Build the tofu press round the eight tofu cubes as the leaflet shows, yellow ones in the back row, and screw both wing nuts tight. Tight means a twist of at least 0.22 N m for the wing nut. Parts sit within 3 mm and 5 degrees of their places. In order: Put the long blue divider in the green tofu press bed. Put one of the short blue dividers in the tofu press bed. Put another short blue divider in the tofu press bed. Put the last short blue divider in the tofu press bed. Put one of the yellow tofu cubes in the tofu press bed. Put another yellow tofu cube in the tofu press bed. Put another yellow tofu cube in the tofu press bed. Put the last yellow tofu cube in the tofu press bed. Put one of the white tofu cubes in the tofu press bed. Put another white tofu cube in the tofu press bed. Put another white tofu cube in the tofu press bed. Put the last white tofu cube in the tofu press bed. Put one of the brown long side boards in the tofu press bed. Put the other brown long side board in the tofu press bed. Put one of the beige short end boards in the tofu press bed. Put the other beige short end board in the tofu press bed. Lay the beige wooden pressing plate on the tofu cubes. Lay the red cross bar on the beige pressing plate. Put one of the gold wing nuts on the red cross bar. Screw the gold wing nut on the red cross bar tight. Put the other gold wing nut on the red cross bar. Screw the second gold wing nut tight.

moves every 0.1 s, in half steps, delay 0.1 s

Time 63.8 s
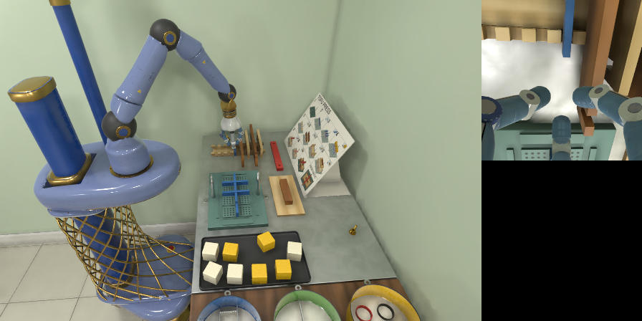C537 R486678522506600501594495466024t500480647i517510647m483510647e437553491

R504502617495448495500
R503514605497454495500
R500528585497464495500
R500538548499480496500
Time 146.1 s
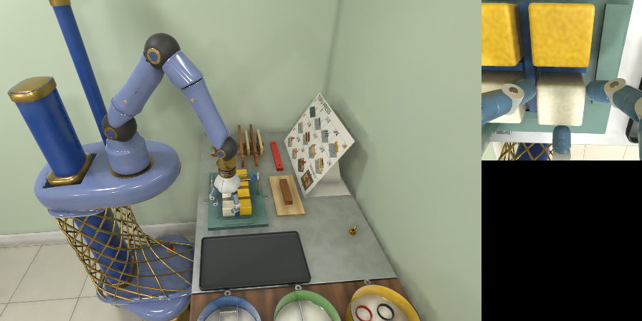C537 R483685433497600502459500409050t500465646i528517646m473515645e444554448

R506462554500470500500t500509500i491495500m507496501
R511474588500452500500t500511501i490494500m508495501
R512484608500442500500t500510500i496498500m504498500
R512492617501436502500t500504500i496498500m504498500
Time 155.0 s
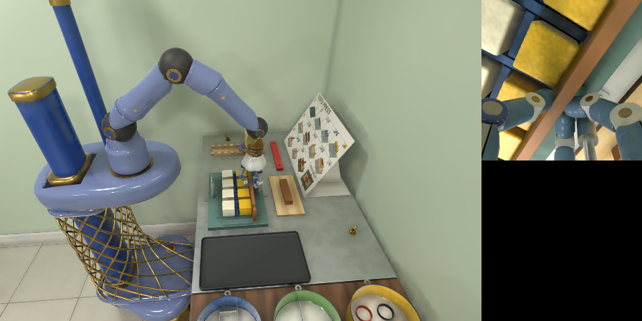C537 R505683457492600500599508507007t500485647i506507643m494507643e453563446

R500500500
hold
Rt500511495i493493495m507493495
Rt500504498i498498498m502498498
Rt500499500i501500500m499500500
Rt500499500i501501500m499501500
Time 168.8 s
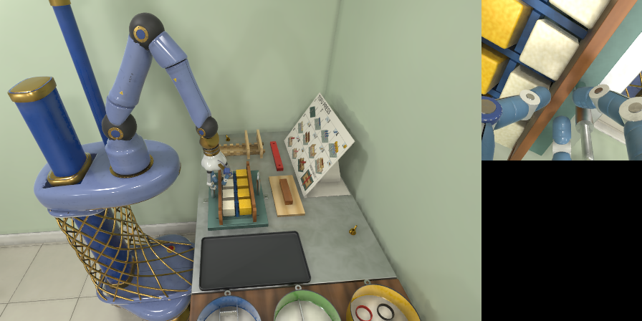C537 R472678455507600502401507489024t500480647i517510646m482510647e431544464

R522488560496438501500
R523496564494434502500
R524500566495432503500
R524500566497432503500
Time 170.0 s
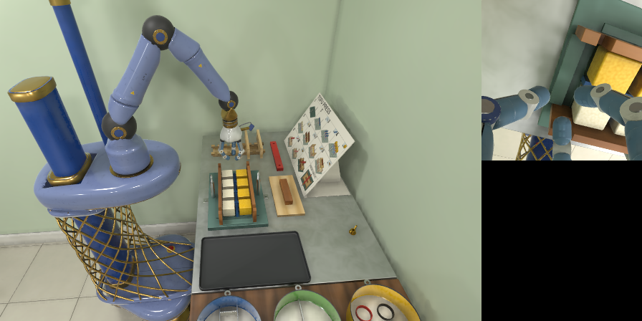C537 R486674494502600499493499400027t500479647i519511647m482511647e437548476

R523498564501432502500
R523500564499432502500
R523500564501434502500
R522498567501434502500
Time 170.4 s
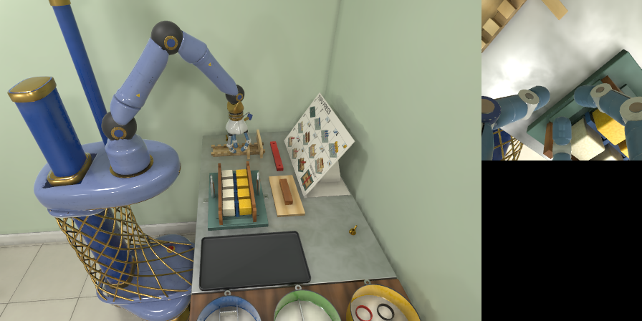C537 R492674507500600499541499409027t500479647i519511647m482511647e442553479

R523496564501434502500
R523498564501434502500
R523500564502432501500
R523500564502432501500
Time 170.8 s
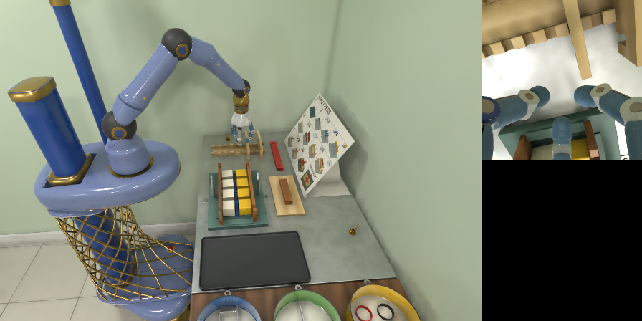C537 R496674521499600499579500439027t500479647i519511647m482511647e448559482

R523498564503434503500
R521500565503434503500e533544514
R523502562502436501500e531548517
R519512547502450501500
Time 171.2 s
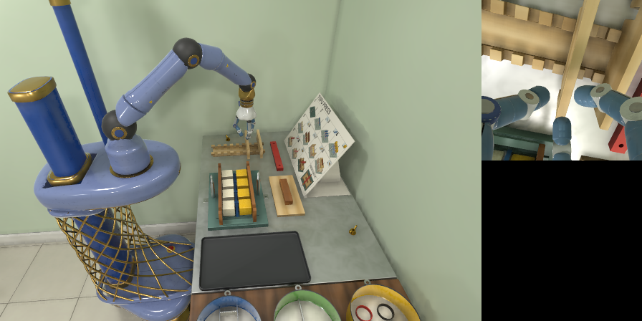C537 R501674534496600499599503483027t500479647i519511647m482511647e455567486

R509530525502474499500
R502532508502492499500
R500518500
hold
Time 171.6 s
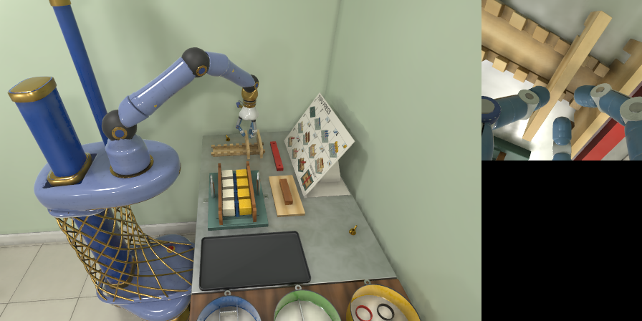C537 R503678541496600499600504507027t500479647i519511647m482511647e459575489

hold
R500498500
hold
R500502500
R500516500498500501500
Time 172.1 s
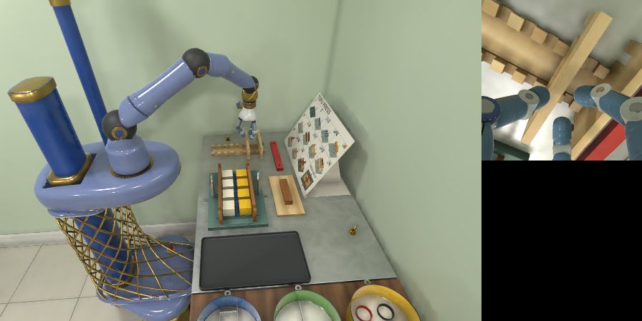C537 R503679541496600499600504507027t500479647i519511647m482511647e459575489

R500530500499500502500
R500534500
R499530498
R500518500
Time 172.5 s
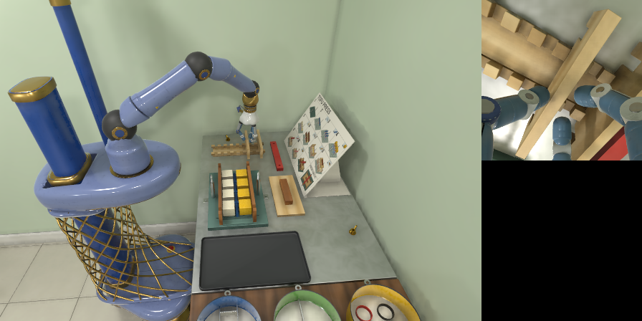C537 R503685541495600499600505506027t500479647i519511647m482511647e461578490

hold
hold
Rt500503500i497498500m502498500
Rt500505500i495497500m504497500
Rt500505500
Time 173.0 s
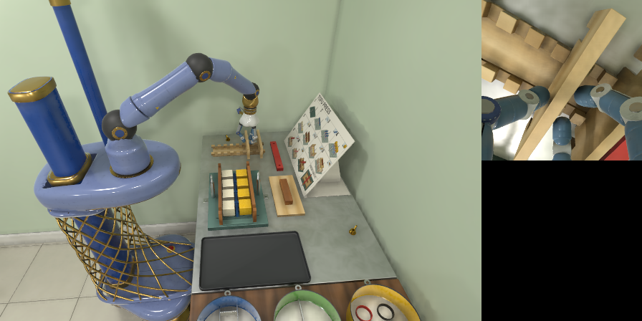C537 R503686541495600499600505507026t500479647i518511647m482511647e461579490

Rt500505500i495497500m504498500
Rt500500499i496497500m505497500
Rt500505498i494496497m506496497
Rt500510494i488492492m511493493
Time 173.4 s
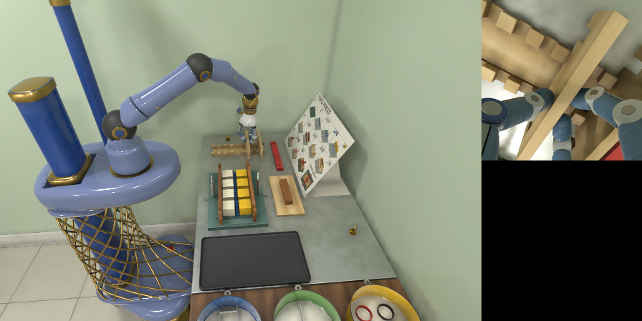C537 R503686541495600499600505507017t500483647i514508648m486509647e461579490

Rt500515493i486491490m513491491
Rt500515493i489491492m510492493
Rt500515493i494491495m506491495
Rt500514494i495491496m505491496
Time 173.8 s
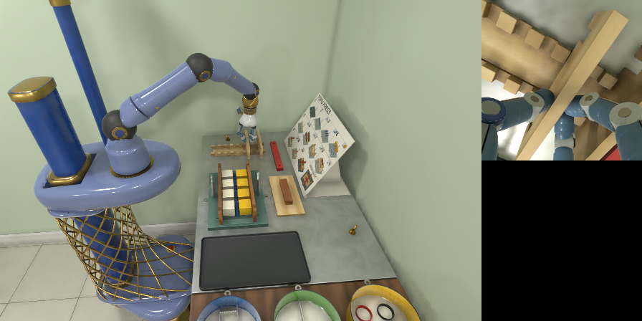C537 R503686541495600499600505507008t500484646i506507644m493507644e461579490

Ri496490496
hold
R500496500t500514493i496489496m504490496
R500476500
R500450500
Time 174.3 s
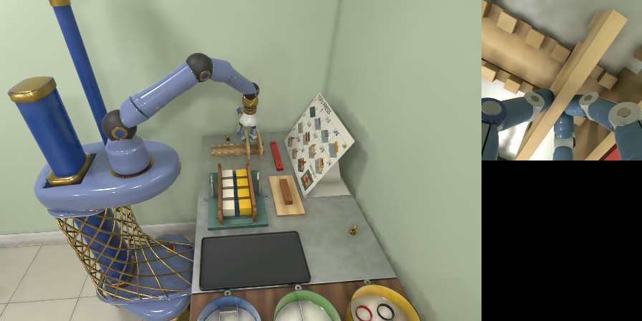C537 R503686541495600499600505507008t500484647i507506644m493506644e461579490

R499422498i497489496m503490496
R499402498
R500394492500502500500
R499396480498508501500t500516492i498489496m502489496
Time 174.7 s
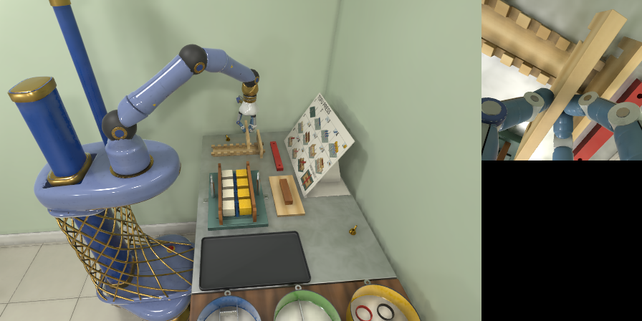C537 R503669541495600499600505506008t500483647i507506644m492506644e457572488

R494412454499518502500t500514493i491492493m509493493
R491434428501528502500e469446446
R491462405500536500500
R490484393500542500500
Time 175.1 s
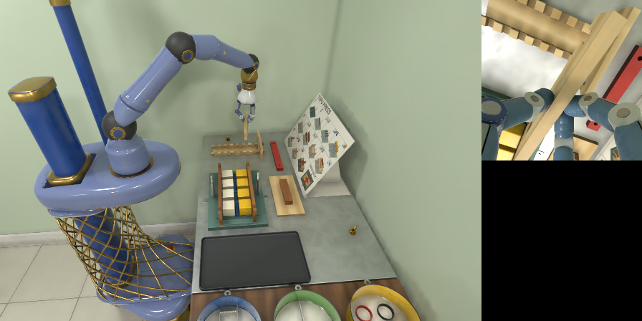C537 R502653530495600500600505491007t500484647i506506644m493506643e450560481

R487496390501544502500
R487498390501542502500
R489498389499542502500
R490500391499542502500
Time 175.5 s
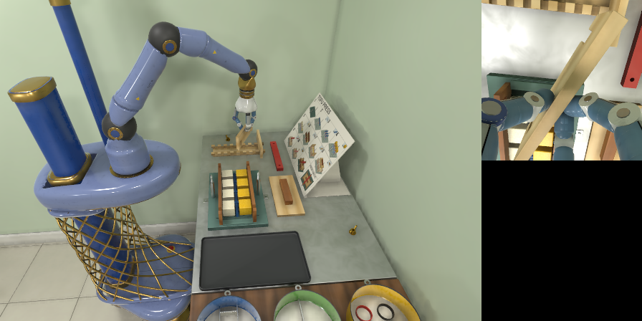C537 R500652507496600502592505462007t500484647i506506644m493507643e442551469

R489500389498542501500
R487498390500542500500
R488498392501542502500
R488500392501542502500
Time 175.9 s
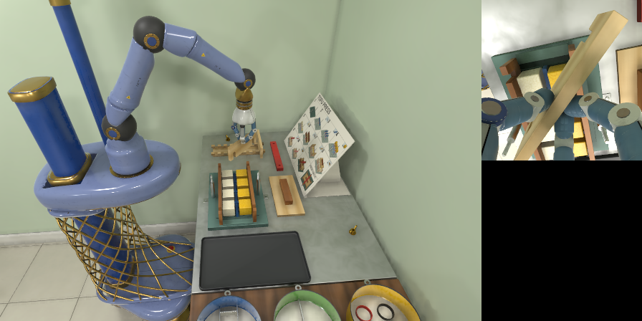C537 R497651484496600504576505436007t500484647i506507644m493507643e435546462

R490500391499540502500
R488498392501540502500
R487500390501542502500e484496465
R489500389501542502500
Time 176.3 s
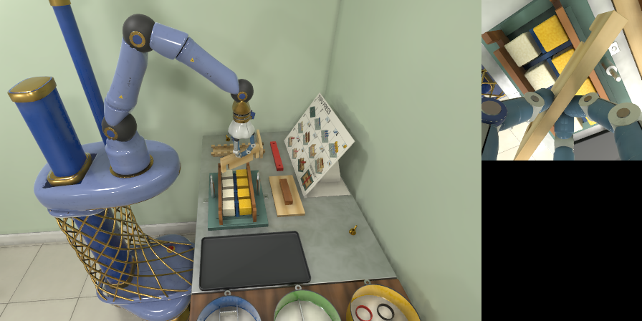C537 R495651462496600506554507416007t500484647i506507644m493507643e430543456

R490500391501542502500
R488500392501542502500
R488502392499542502500
R489510397499540502500
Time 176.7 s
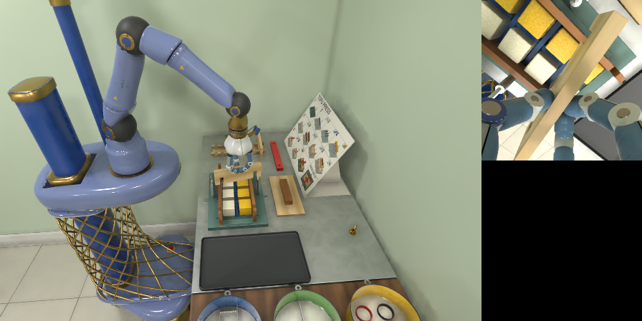C537 R492652439497600508526508404007t500484647i506507644m493507643e428543449

R492540423501528502500
R494570454500516500500
R499572480498508501500
R499554496
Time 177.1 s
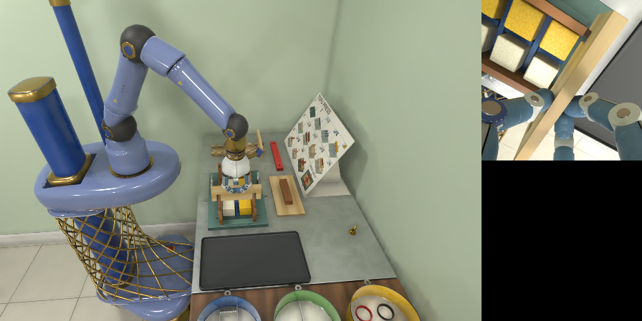C537 R491662425497600509507509401007t500484647i506507644m493507643e432547442

R499528502
hold
hold
hold
R500508500500498494500
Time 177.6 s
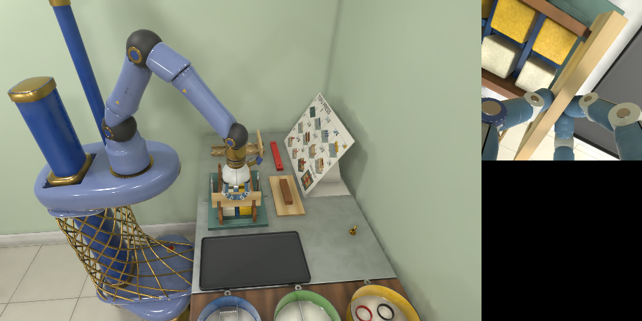C537 R491667425497600508507508401007t500484647i506507644m493507643e436550441

R499518498500498492500
R499532498500498494500
R500540500
R500538500
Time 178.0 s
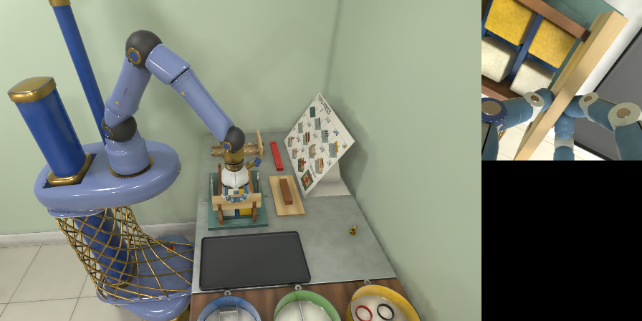C537 R491669424501600508508508401007t500484647i506507644m493507643e436550439

R500528500
R500522500
R500518500
R500512500
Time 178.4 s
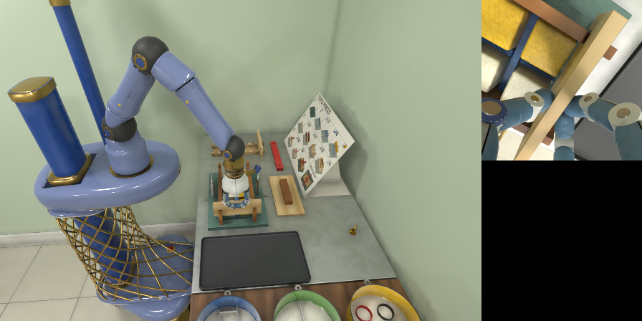C537 R491677424501600508508508401007t500484647i506506644m494507643e440553438

hold
hold
hold
R498508501
R498516501498500501500
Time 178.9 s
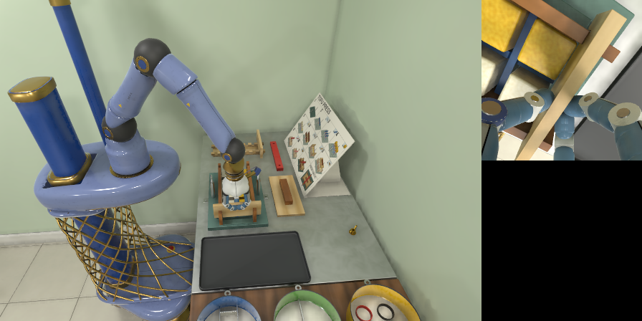C537 R491679424501600508509508401007t500484647i506507644m494507643e441554437

R498518501e508510492
R500514500
R500512500
R500510500
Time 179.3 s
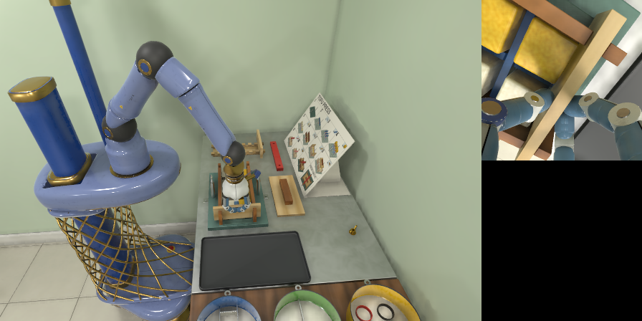C537 R491682424501600507509507401007t500484647i506507644m494507643e442556436

hold
R498502501
hold
R500500500
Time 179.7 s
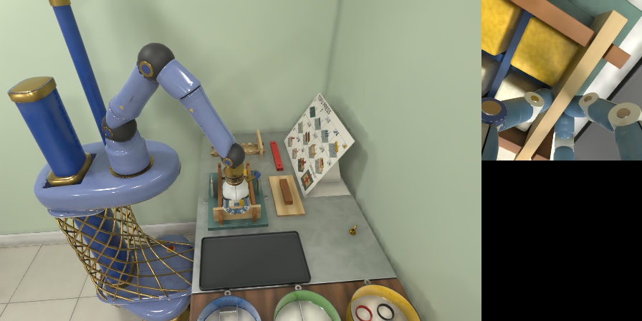C537 R491684424501600507509507401007t500484647i506507644m494507643e443557436

Rt500511495i494494495m506494496
Rt500504499i498498499m502498499
Rt500499500i501500500m499500500
Rt500499500i501501500m499501500
Rt500498500i502501500m498501500
Rt500498500i502501500m498501500
Rt500497499i503501500m497501500
hold
Rt500499499i503501500m498501500
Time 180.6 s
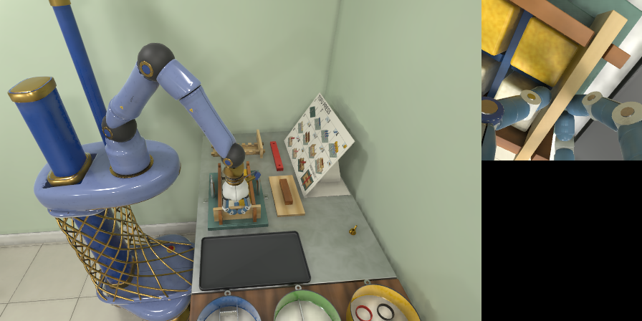C537 R491684424501600507509507401014t500480647i508509644m491508644e443557436

Ri505501501m496501501
Rt500501500i506501502m495501502
Ri506501502m494501502
Rm496501502
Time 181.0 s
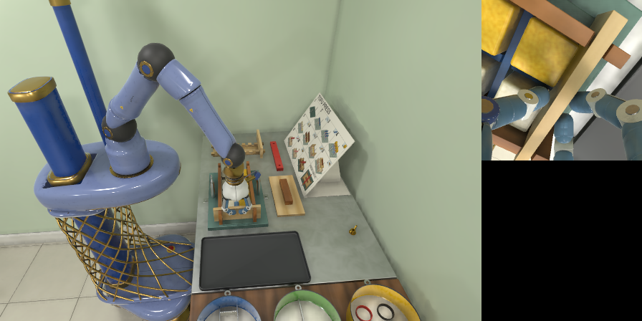C537 R491684424501600507509507401019t500479646i513509645m487509644e443557436

Rm497501501
Rm498500501
R500496500i501500501
R500478500
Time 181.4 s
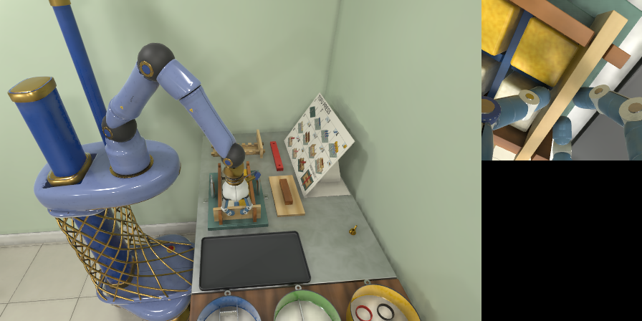C537 R491684424501600507509507401024t500480646i517510646m483510646e443557436

R499456504500498500500t500499500i502501500m499501500
R500448531500490500500
R502454562498478501500
R504472594498466501500
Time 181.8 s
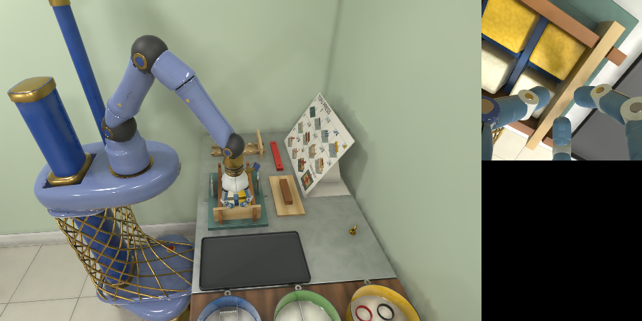C537 R491676428501600507513507401026t500479646i518511646m482511646e439553438

R504490615498460501500
R504498623498456499500
R504500625498456499500
R506500625498454501500
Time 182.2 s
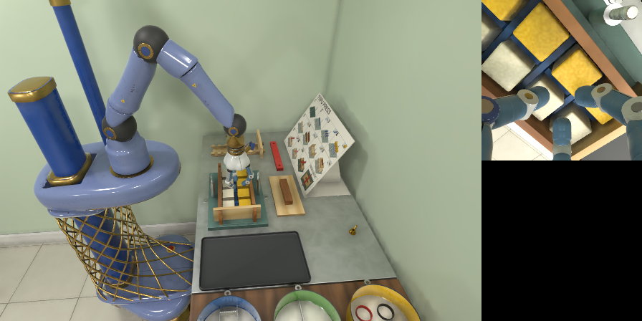C537 R492673452500600505542504409027t500479646i519511646m482511646e438549449

R508500624498454501500
R516500622498456501500e521512542
R522500620498456501500
R528500621500454500500
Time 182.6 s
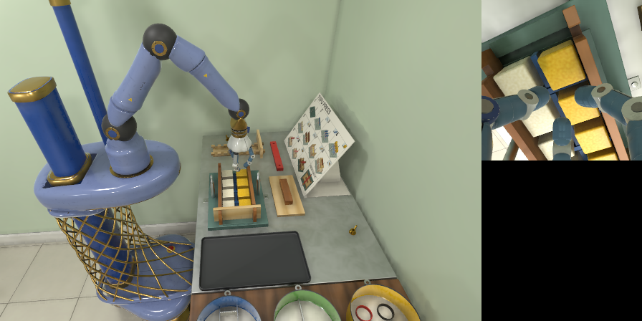C537 R494673477498600502568503427027t500479646i519511646m482511646e441550459

R532500620500454500500
R539500618500456500500
R545500614500456500500
R547500614500456500500
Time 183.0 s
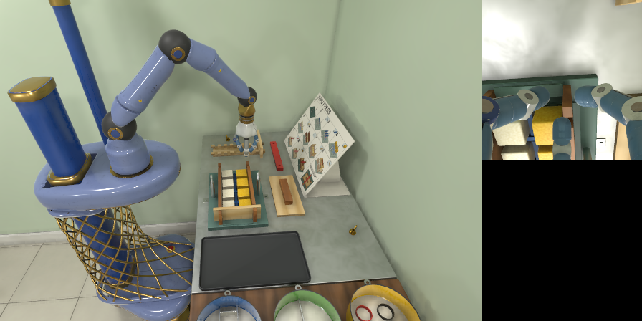C537 R501673502497600500588503453027t500479646i519511646m482511646e449556469

R549500613500456500500
R549500613500456500500
R551500613500456500500
R547502608500458500500
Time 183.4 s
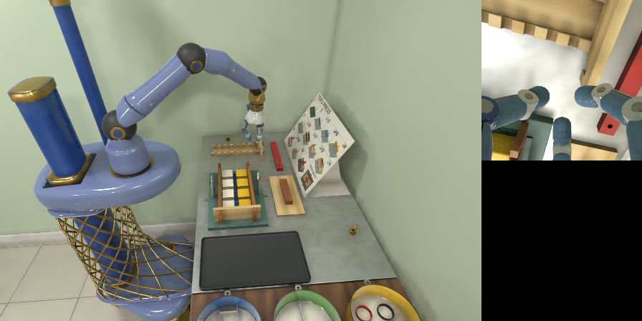C537 R511673525495600498599504484027t500479646i519511646m482511646e457569481

R542508594500462500500
R526522559502476499500
R512534524501490498500
R503526503
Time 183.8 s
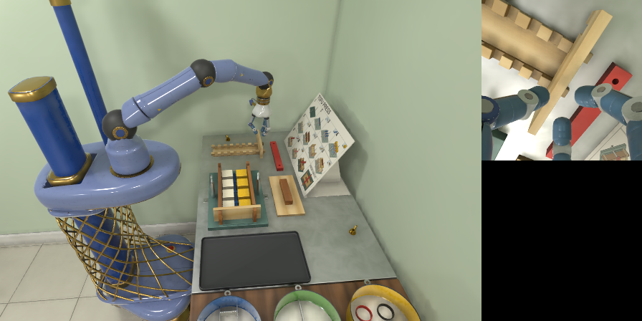C537 R518677542495600497600506506027t500479646i519511646m482511646e463585493

hold
hold
R501500498500500500500
hold
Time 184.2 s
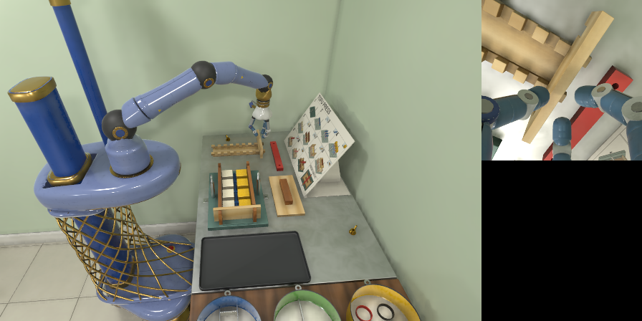C537 R519679542496600497600505506027t500479646i519511646m482511646e463587494

R500500500
R500500500
R500514500502500501500
R500530500
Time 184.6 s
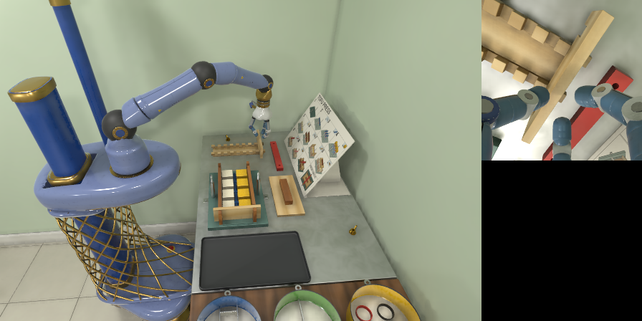C537 R519679542495600497600505507027t500479646i519511646m482511646e464587494

R501534502
R501530502e509520496
R500518500e507512494
hold
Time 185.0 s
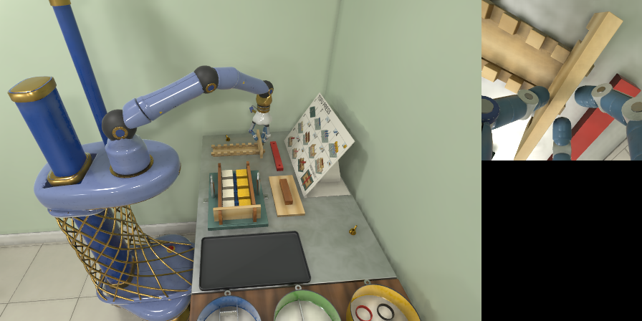C537 R519685542495600498600506507027t500479646i519511646m482511646e465591494

hold
Rt500502500i498499500m502499500
Rt500504500i494496500m504498500
Rt500504500i492495500
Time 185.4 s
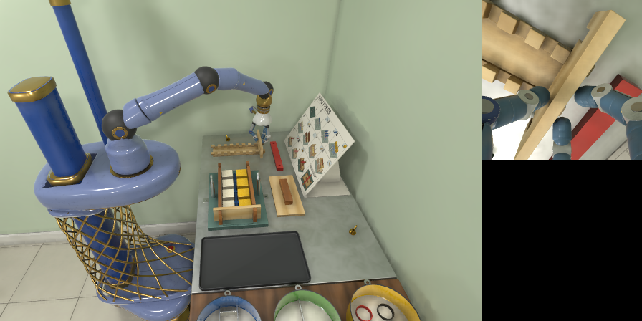C537 R519686542495600498600505507026t500480646i518511646m482511646e466592494

Rt500504500i496498500m504497500
Rt500502500i496498500m504497500
Rt500499500i501500500m504497500
Rt500503499i496497498m503498498
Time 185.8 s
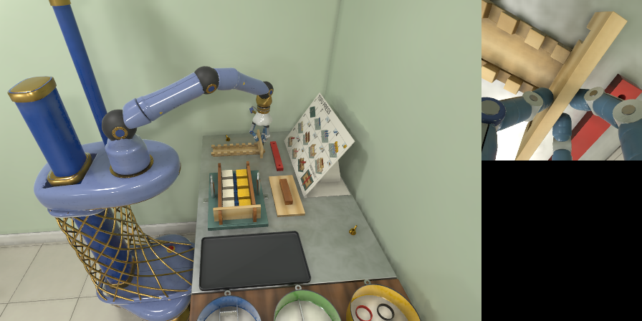C537 R519686542495600498600505507017t500482647i513508647m486508647e466592494

Rt500508497i490494495m508495495
Rt500514494i485491491m513492491
hold
Rt500514493i491491494m509491494
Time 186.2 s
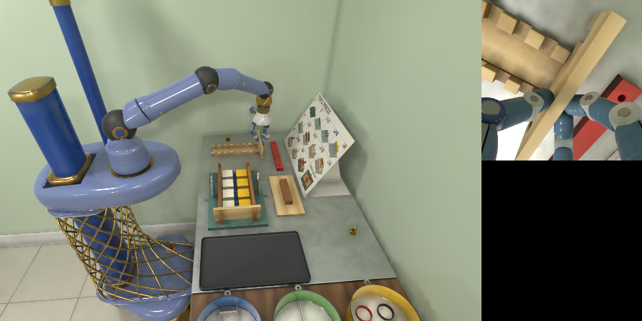C537 R519686542495600498600505507008t500483646i506507644m493507643e466592494

Ri493491495m507492495
hold
Rt500515493i494490495m506491496
hold
R500496500
R500478500
R497458495500496500500
R483452474500478500500t500514493i494489495m505490495
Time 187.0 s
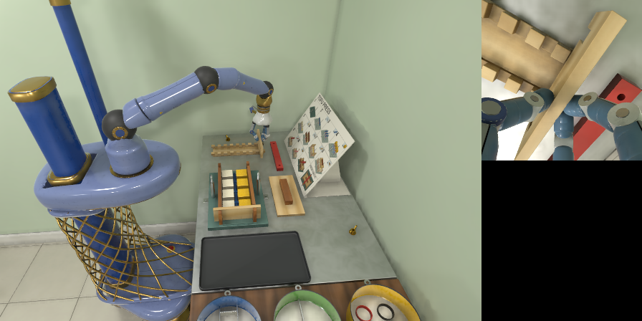C537 R519685542495600498600505507007t500483647i506506644m493506644e465591494

R470456450502458499500i490492492m509493493
R461462432500444500500
R455468423499438498500
R452474422499436498500
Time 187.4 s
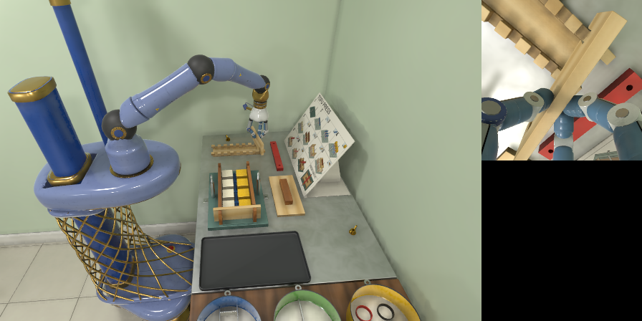C537 R514676533496600498595504532007t500483647i505506644m493506644e462578485

R452476422498436501500
R454476421496434501500
R454474421498434501500i491491493m508492494
R452474420499436502500
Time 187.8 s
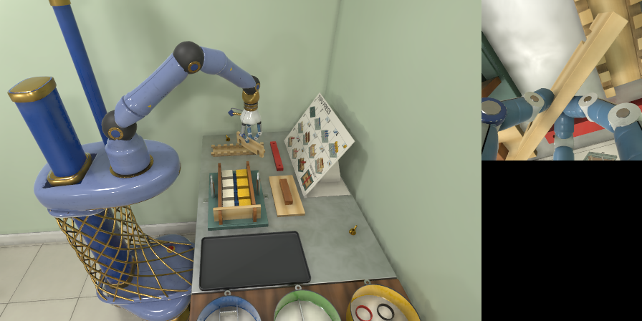C537 R505671519498600496575504566007t500484647i505506644m493506643e456564472

R452474420497436503500e462460434
R454476421496434501500
R454476421496434501500
R455480423497438503500
